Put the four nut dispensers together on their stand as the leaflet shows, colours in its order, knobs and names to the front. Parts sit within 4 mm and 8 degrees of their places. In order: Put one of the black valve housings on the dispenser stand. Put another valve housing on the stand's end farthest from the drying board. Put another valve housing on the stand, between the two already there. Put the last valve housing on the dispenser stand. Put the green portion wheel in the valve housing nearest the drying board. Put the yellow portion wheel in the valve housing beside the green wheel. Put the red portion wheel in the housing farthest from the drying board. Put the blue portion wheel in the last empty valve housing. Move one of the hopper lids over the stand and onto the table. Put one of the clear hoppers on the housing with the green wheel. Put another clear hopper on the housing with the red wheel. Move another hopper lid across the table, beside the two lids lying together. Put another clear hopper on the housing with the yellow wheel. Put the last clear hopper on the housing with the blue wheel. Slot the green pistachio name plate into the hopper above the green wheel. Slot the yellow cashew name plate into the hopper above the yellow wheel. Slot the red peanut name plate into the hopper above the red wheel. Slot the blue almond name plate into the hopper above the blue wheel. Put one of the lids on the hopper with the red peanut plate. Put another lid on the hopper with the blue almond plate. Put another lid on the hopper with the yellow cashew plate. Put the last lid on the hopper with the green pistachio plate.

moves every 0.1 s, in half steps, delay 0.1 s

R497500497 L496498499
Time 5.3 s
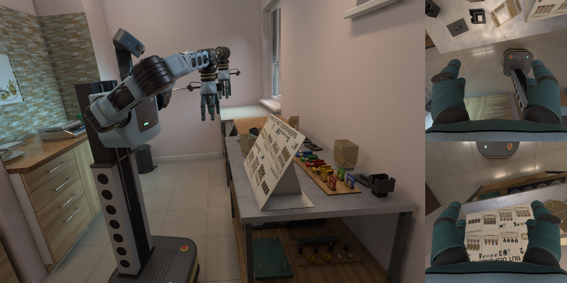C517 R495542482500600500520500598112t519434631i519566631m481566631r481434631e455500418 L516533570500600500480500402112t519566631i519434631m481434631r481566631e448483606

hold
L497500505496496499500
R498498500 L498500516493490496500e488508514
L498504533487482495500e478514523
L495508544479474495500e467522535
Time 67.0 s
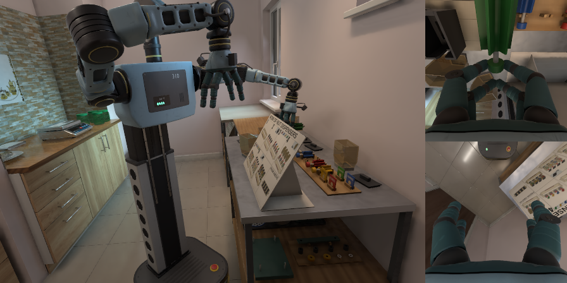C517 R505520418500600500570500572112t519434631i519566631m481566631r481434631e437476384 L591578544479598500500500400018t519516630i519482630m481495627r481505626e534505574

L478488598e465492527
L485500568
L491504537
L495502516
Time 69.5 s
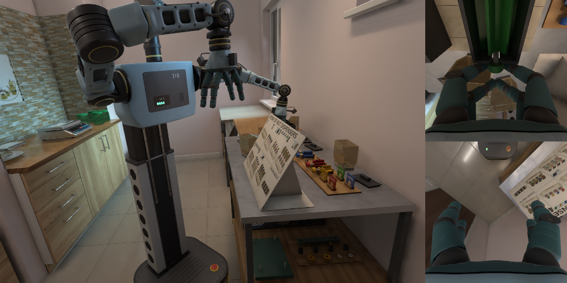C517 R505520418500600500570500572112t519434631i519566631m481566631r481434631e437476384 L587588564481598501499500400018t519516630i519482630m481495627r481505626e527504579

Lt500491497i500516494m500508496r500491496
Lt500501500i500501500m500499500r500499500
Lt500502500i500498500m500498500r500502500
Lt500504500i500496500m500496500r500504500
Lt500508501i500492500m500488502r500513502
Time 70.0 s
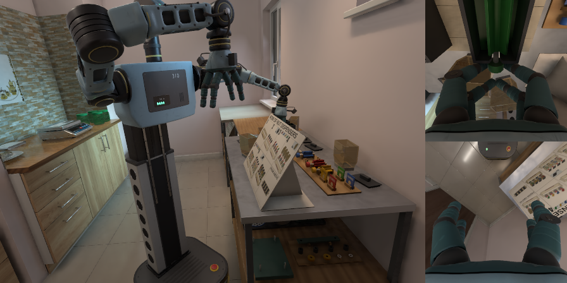C517 R505520418500600500570500572112t519434631i519566631m481566631r481434631e437476384 L587588564482598501499500400022t519519630i519480631m481493627r481507627e527504579

Lt500509501i500491500m500485503r500515503
Lt500505501i500495500m500486503r500514503
Lm500490502r500510502
Lm500494501
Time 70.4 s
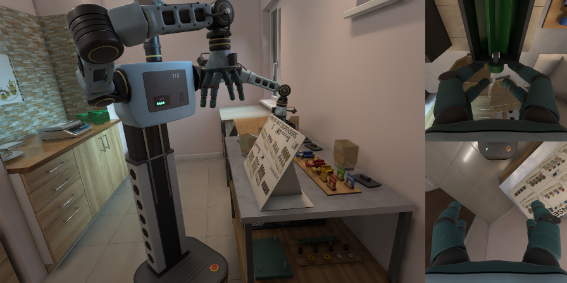C517 R505520418500600500570500572112t519434631i519566631m481566631r481434631e437476384 L587588564482598501499500400038t519527631i519473631m481479630r481521630e527504579

Lm500496501r500504501
hold
hold
L496486501
L496470501
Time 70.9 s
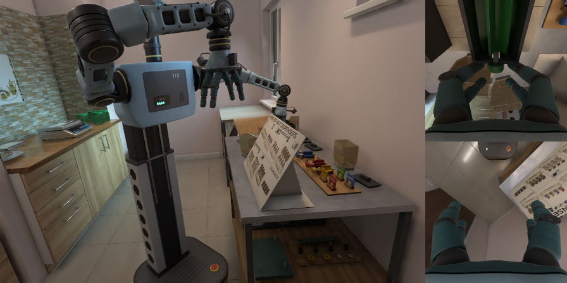C517 R505520418500600500570500572112t519434631i519566631m481566631r481434631e437476384 L587588564482598501499500400037t519526631i519473631m481474631r481526631e527504579

L496442499
L496424493t500501500m500499500r500501500
L497430465499500498500
L500450430499500496500
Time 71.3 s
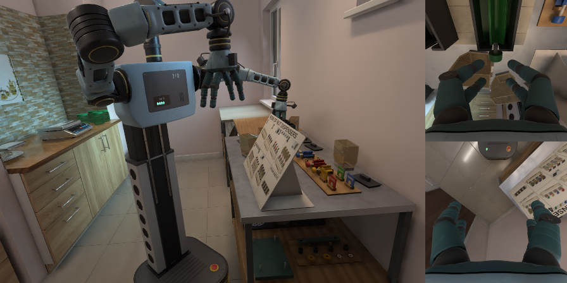C517 R505520418500600500570500572112t519434631i519566631m481566631r481434631e437476384 L587579563482598501499500400038t519527631i519473631m481474631r481526631e525503580

L503482396500498494500e523510486
L505508374500498494500e536516475
R497500499 L506526367499498492500
L510536364499498492500
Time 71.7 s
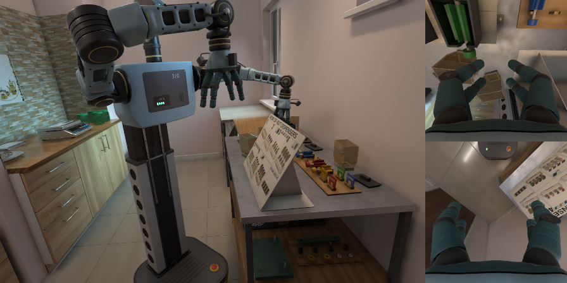C517 R505520418500600500570500572112t519434631i519566631m481566631r481434631e437476384 L588576547485599501500501400038t519527631i519473631m481473631r481527631e527503579

L513542367499498490500
L515546367499498490500
L515550368499498490500
L517550368499498490500
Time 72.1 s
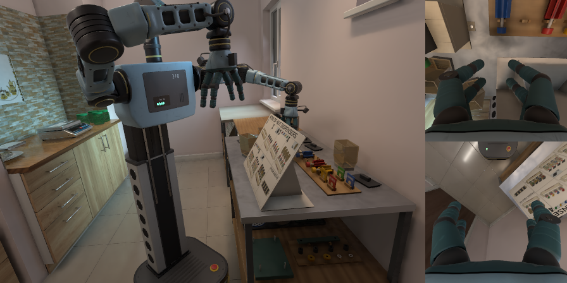C517 R505520418500600500570500572112t519434631i519566631m481566631r481434631e437476384 L590583525490599501501501400038t519527631i519473631m481473631r481527631e536506571

L518552370499498490500
L518554370498498488500
L518554370498498488500e552530403
L517554372499498490500
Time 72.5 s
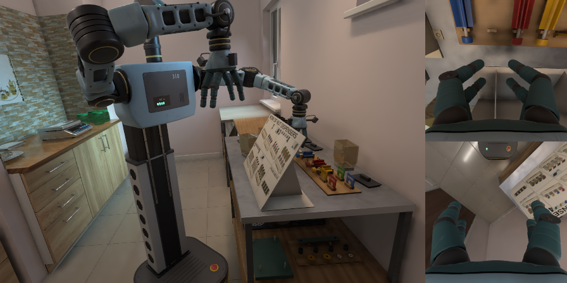C517 R505520418500600500570500572112t519434631i519566631m481566631r481434631e437476384 L594592503495600501502501400038t519527631i519473631m481473631r481527631e546511559

L519548378499498492500
L516544389499500492500
L511534412498500494500
L507524439
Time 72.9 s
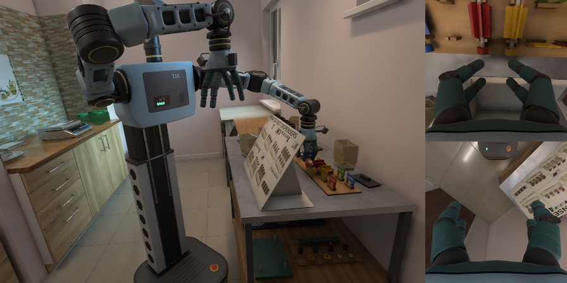C517 R505520418500600500570500572112t519434631i519566631m481566631r481434631e437476384 L597601484498600501503501400038t519527631i519473631m481473631r481527631e553516542

L504512467
hold
hold
hold
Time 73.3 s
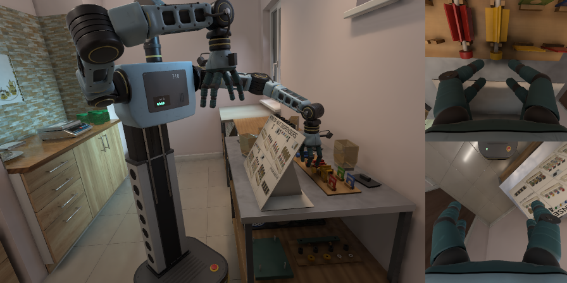C517 R505520418500600500570500572112t519434631i519566631m481566631r481434631e437476384 L598603478499600500503500400038t519527631i519473631m481473631r481527631e554519534

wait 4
L499496503
hold
hold
hold
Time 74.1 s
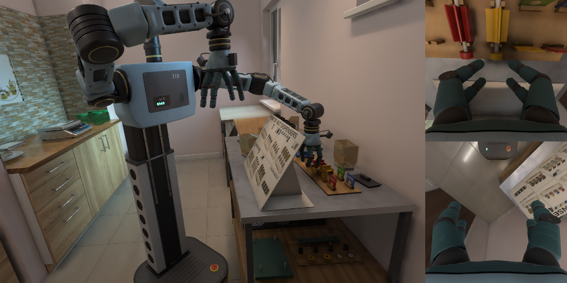C517 R505520418500600500570500572112t519434631i519566631m481566631r481434631e437476384 L598603478500600500503500400038t519527631i519473631m481473631r481527631e554519534

L496510501
L496524501502502499500
L496542501502504499500
L497552499
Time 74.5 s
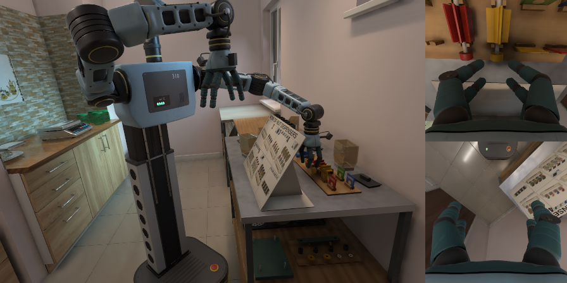C517 R505520418500600500570500572112t519434631i519566631m481566631r481434631e437476384 L598605478500600500502500400038t519527631i519473631m481473631r481527631e554520534

L497550499
L497538499499502498500
L496522501
hold
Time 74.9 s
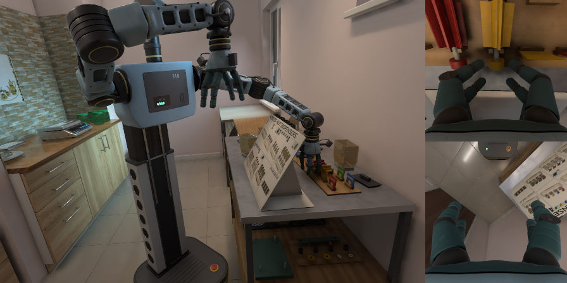C517 R505520418500600500570500572112t519434631i519566631m481566631r481434631e437476384 L598613478500600501501501400038t519527631i519473631m481473631r481527631e554523530

hold
Lt500494500i500505500m500506500r500494500
Lt500488500i500511500m500512500r500488500
Lt500488500i500511500
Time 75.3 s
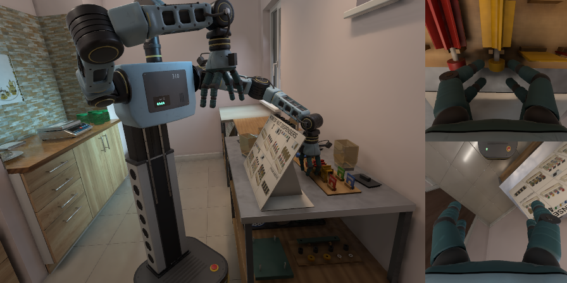C517 R505520418500600500570500572112t519434631i519566631m481566631r481434631e437476384 L598614478500600500500500400034t519524631i519475631m481475631r481525631e554524530

Lt500497499i500504499m500505499r500495499
Lt500490496i500516494m500516494r500484494
Lt500482491i500529486m500526486r500474486
Lt500478489i500533482m500530482r500470482
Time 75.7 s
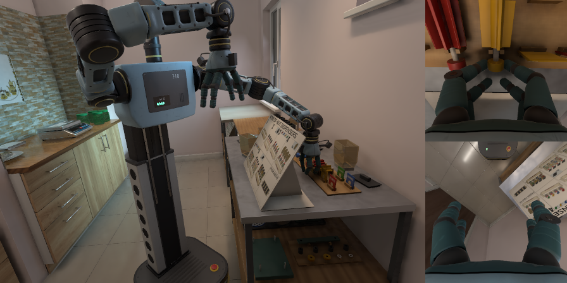C517 R505520418500600500570500572112t519434631i519566631m481566631r481434631e437476384 L598614478500600500500500400019t519517630i519482630m481489629r481511629e554524530

Lt500479490i500532483m500520487r500480487
Lm500519489r500481489
Lt500480491
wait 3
Lt500481492i500531484m500518489r500483490
hold
Li500530485m500517490
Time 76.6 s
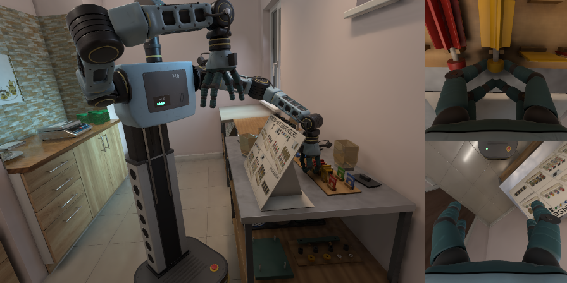C517 R505520418500600500570500572112t519434631i519566631m481566631r481434631e437476384 L598614478500600500500500400017t519516629i519483630m481495626r481505626e554524530

hold
Lt500482493r500484491
Li500529486m500516491
L498492501
L498482501t500483493i500528487r500485492
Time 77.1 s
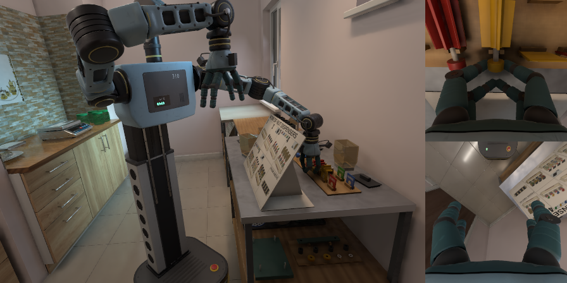C517 R505520418500600500570500572112t519434631i519566631m481566631r481434631e437476384 L598614478500600500500500400017t519516630i519483630m481495627r481505626e554524530

L497462503i500527487m500515492r500486492
L496440508t500484494m500514493r500486493
L492426532i500526488m500513493r500487493
L486422566t500485494
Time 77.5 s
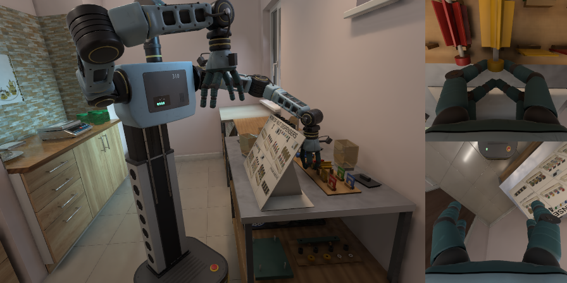C517 R505520418500600500570500572112t519434631i519566631m481566631r481434631e437476384 L598608479501600500500500400017t519516630i519483630m481495627r481506627e554522533

L482426597i500525488m500512493r500488493
L482430616i500524489m500512494r500489494
L482432624t500486494m500511494
L482434624
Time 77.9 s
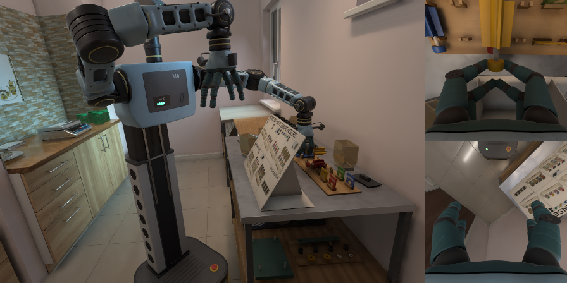C517 R505520418500600500570500572112t519434631i519566631m481566631r481434631e437476384 L596596494501600500500500400018t519516630i519482630m481495627r481506627e551515548

L484434623t500486495i500523490
L485436625
L483436628500498500500
L483440628
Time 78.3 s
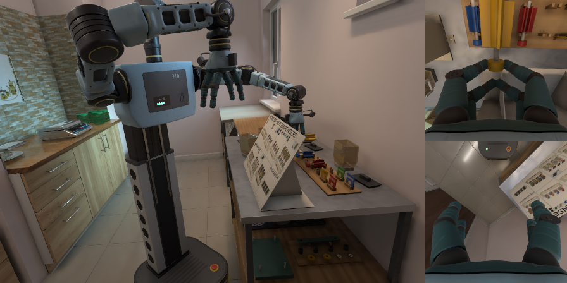C517 R505520418500600500570500572112t519434631i519566631m481566631r481434631e437476384 L594586514501600500500500400018t519516630i519483630m481495627r481506627e542509565

L484442630
L483448632e433480558
L483456634m500510495r500490495e431488552
L483464634
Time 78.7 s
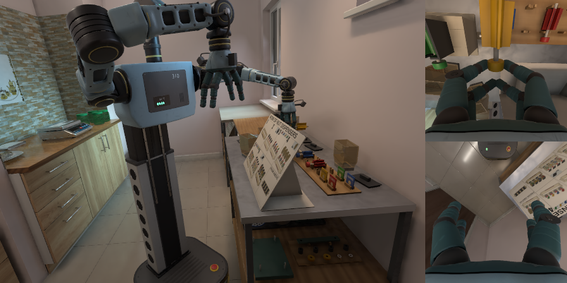C517 R505520418500600500570500572112t519434631i519566631m481566631r481434631e437476384 L592577535502600499501499400018t519516630i519483630m481495627r481506627e530504577

L484474636
L485482638
L483492638
L483502640e456498521
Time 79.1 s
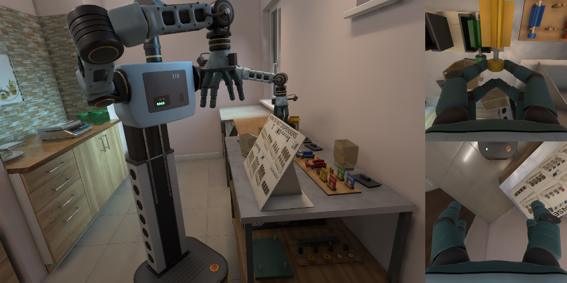C517 R505520418500600500570500572112t519434631i519566631m481566631r481434631e437476384 L590573558501600499501499400018t519516630i519483630m481494627r481506627e519502584

L483508634
L485514625
L488516603
L489512575
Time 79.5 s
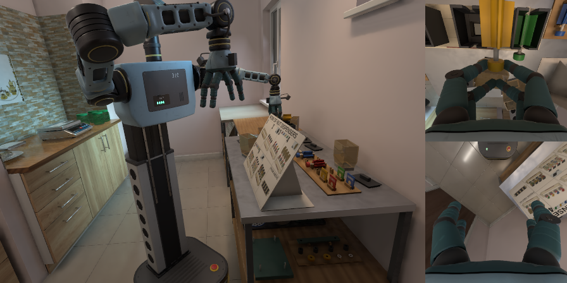C517 R505520418500600500570500572112t519434631i519566631m481566631r481434631e437476384 L587574580501600499501499400018t519516630i519483630m481494627r481506627e513501587

L492508547501500497500
hold
L497500509t500487495i500522490r500491495
hold
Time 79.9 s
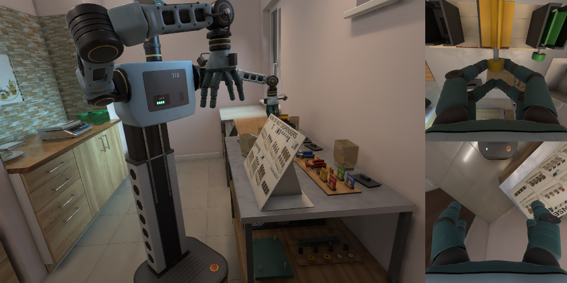C517 R505520418500600500570500572112t519434631i519566631m481566631r481434631e437476384 L587576587502600499501499400018t519516630i519483630m481494627r481506627e511502587

hold
Lr500490495
hold
L496506501503500495500
L494514502501500489500
L494520500501500489500
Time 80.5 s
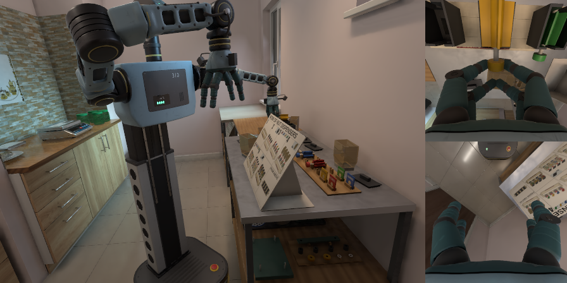C517 R505520418500600500570500572112t519434631i519566631m481566631r481434631e437476384 L587576588502600500501500400018t519516630i519483630m481494627r481506627e511502587

L496524499
L496524499
L497524499
L497524499
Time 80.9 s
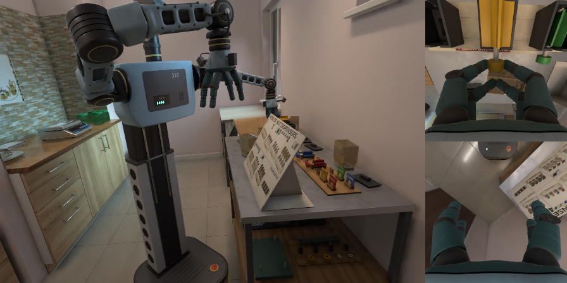C517 R505520418500600500570500572112t519434631i519566631m481566631r481434631e437476384 L587580588507600500501500400018t519516630i519483630m481494627r481506627e510502588

L498524501
L496524501e508510497
L496524501e506512498
L496524499
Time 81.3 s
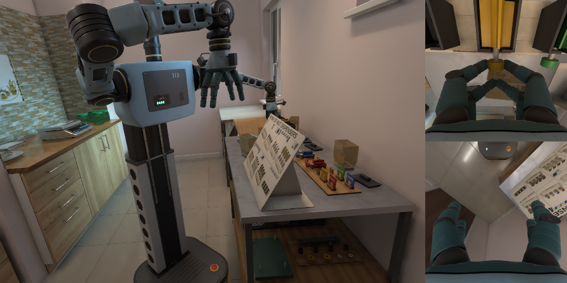C517 R505520418500600500570500572112t519434631i519566631m481566631r481434631e437476384 L587585588507600500501500400018t519516630i519483630m481494627r481506627e511503588

L497520499
L497514499
hold
hold
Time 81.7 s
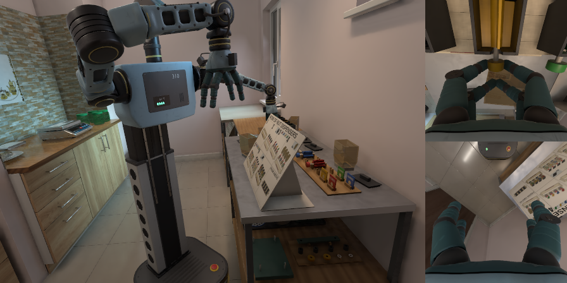C517 R505520418500600500570500572112t519434631i519566631m481566631r481434631e437476384 L587589588507600500501500400018t519516630i519483630m481494627r481506627e512504587

hold
Lt500490496i500517493m500507496r500493496
Lt500497499i500506498m500503499r500497499
Lt500501500i500499500m500499500r500501500
Lt500503500i500497500m500497500r500503500
Lt500505500i500495500m500495500r500505500
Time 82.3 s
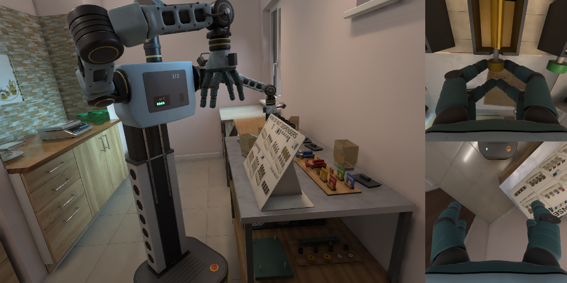C517 R505520418500600500570500572112t519434631i519566631m481566631r481434631e437476384 L587589588507600500501500400021t519518631i519481631m481493628r481507627e512504587

Lt500510500i500490500m500486502r500514502
Lt500507500i500492500m500484503r500515503
Li500496500m500486503r500514503
Lm500491502
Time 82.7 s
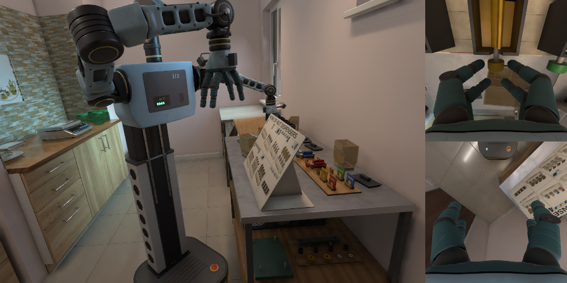C517 R505520418500600500570500572112t519434631i519566631m481566631r481434631e437476384 L587589588507600500501500400038t519526631i519473631m481481629r481519629e512504587

Lr500505501
hold
hold
L498484501m500499500
L497468499m500498500r500501500
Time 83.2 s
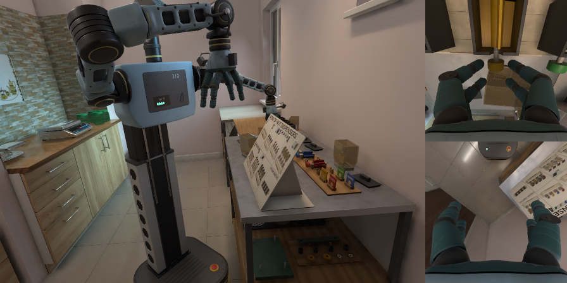C517 R505520418500600500570500572112t519434631i519566631m481566631r481434631e437476384 L587589588507600500501500400038t519527631i519473631m481474631r481526631e512504587

L497442497
L496426489501500502500m500499500
L494432451499500504500e496488501
L493452408501500508500e511496496
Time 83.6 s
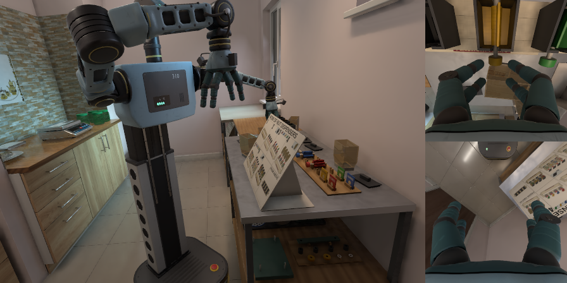C517 R505520418500600500570500572112t519434631i519566631m481566631r481434631e437476384 L587582587507600500501500400038t519527631i519473631m481473631r481526631e510502588

L492476374500500513500
L493494359501500515500
L496506354499502515500
L498516353499502515500
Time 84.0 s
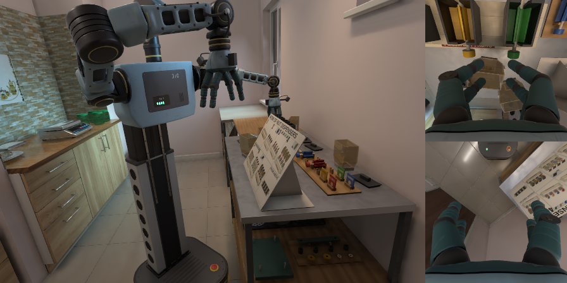C517 R505520418500600500570500572112t519434631i519566631m481566631r481434631e437476384 L586576570501600501501501400038t519527631i519473631m481473631r481526631e513501587

L502524354499500515500
L507530356499500515500
L514538358499500515500
L521544360497500516500
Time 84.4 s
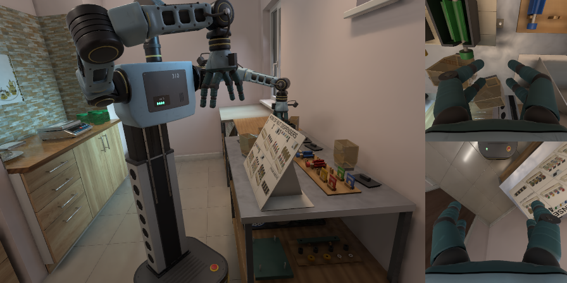C517 R505520418500600500570500572112t519434631i519566631m481566631r481434631e437476384 L586580546492600501501501400038t519527631i519473631m481473631r481526631e525503580

L527548365499500515500
L528552368498500513500
L529550379499500511500
L526546388499500509500
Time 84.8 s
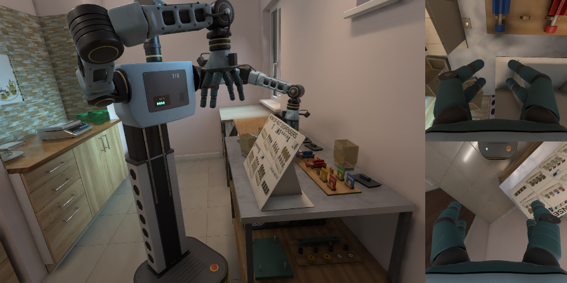C517 R505520418500600500570500572112t519434631i519566631m481566631r481434631e437476384 L591587524483599500501501400038t519527631i519473631m481473631r481526631e541508566

L524540401498500507500
L522536413499502504500
L520532420499502504500e533524409
L520530426
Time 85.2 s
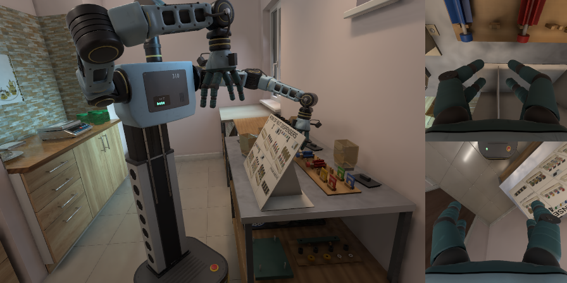C517 R505520418500600500570500572112t519434631i519566631m481566631r481434631e437476384 L595595506477597500501500400038t519527631i519473631m481473631r481526631e550514550

L517524437
L511518452
L505510471
hold
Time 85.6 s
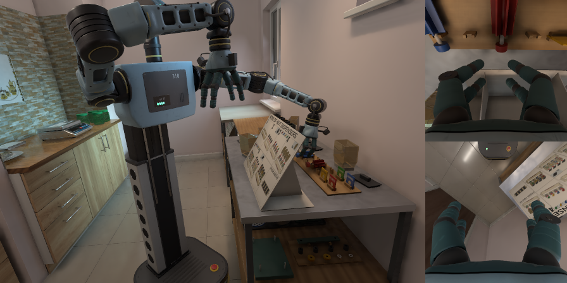C517 R505520418500600500570500572112t519434631i519566631m481566631r481434631e437476384 L598600495475597500500500400038t519527631i519473631m481473631r481526631e554518538

hold
L497498499
hold
hold
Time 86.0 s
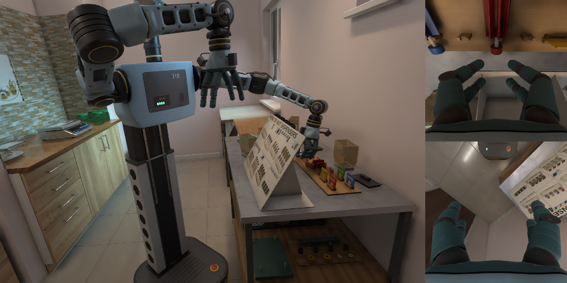C517 R505520418500600500570500572112t519434631i519566631m481566631r481434631e437476384 L598600494476597500500500400038t519527631i519473631m481473631r481526631e554518536

hold
L498512501500498500500
L498528501
L498548501
L496558501
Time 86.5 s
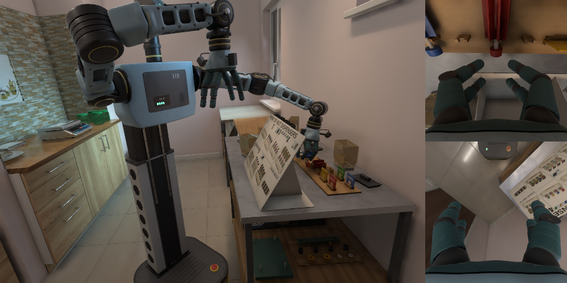C517 R505520418500600500570500572112t519434631i519566631m481566631r481434631e437476384 L599603493476597500501500400038t519527631i519473631m481473631r481526631e554519535

L496554501
L496542501
L496524501
hold
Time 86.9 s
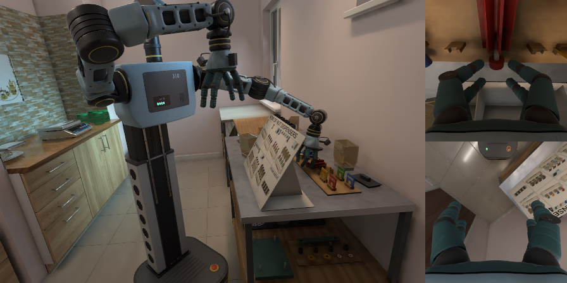C517 R505520418500600500570500572112t519434631i519566631m481566631r481434631e437476384 L599612494475597500501500400038t519527631i519473631m481473631r481526631e554524531

hold
L498500501t500495500i500505500m500506500r500495500
Lt500489500i500511500m500512500r500489500
Li500511500r500489500
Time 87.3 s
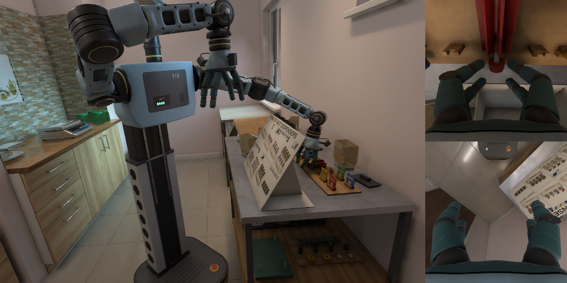C517 R505520418500600500570500572112t519434631i519566631m481566631r481434631e437476384 L599613494476597500501500400034t519524631i519475631m481475631r481525631e553524530

Lt500499500i500503499m500504499r500497499
Lt500491497i500515495m500515495r500485495
Lt500482492i500528487m500526487r500474487
Lt500476488i500534481m500532481r500468481
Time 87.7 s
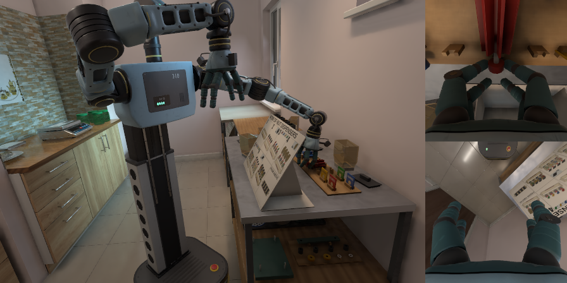C517 R505520418500600500570500572112t519434631i519566631m481566631r481434631e437476384 L599613494476597500501500400020t519518630i519482630m481488629r481512629e553525530

Lt500478489m500522486r500478486
Lt500477489i500534481m500521486r500479487
Lt500478490m500521487
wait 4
L496488499t500479491i500533482m500520488r500480488
L496474499
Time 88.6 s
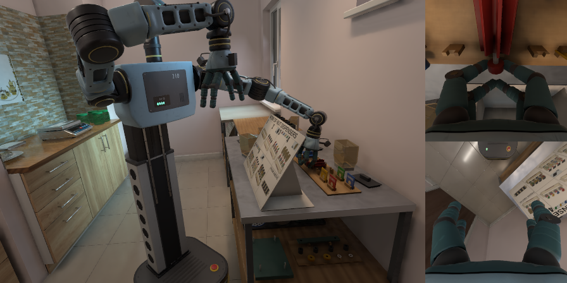C517 R505520418500600500570500572112t519434631i519566631m481566631r481434631e437476384 L599613494476597500501500400017t519516629i519483630m481495626r481505626e553525530

L496452501
L496432499
L498406501t500480491i500532483m500519488r500481489
L496388501r500482489
